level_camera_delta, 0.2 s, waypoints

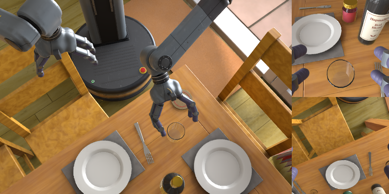R -248 893 432, 0 100 0, 97 0 24, 151, tips 22 -87 176, 22 87 176, -22 87 176, -22 -87 176. L 122 1108 285, 34 64 -69, -91 3 -42, 109, tips 22 64 176, 22 -64 176, -22 -64 176, -22 64 176. Camera 1282, 1 94 33, 100 -1 0

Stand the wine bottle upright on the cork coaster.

R500500500500500500500 L483498454489494495501t500500500i500500500m500500501r500500501
